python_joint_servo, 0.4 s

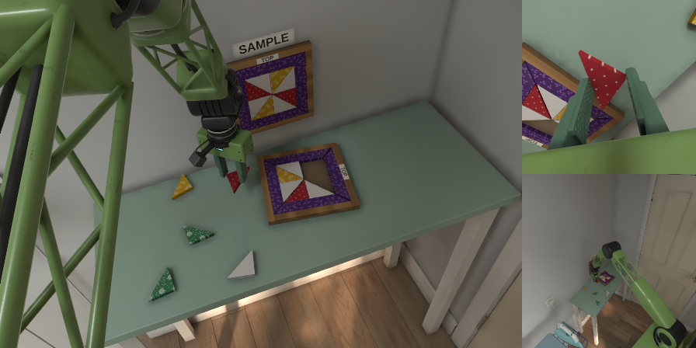R joints 4 61 86 1 33 22, 971 -64 61, 0 1 -100, 45 90 0, 40. Torso joints 816. Base. Camera 333 -200 759, 67 8 -74, -2 -99 -12
arm.servo_j([0.071, 1.071, 1.504, 0.009, 0.571, 0.383])
arm.gripper.move(0.040)
torso.move(0.816)
base.move(0.000, 0.000, 0.000)

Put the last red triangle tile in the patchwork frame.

arm.servo_j([0.176, 1.123, 1.356, 0.002, 0.665, 0.416])
arm.gripper.move(0.030)
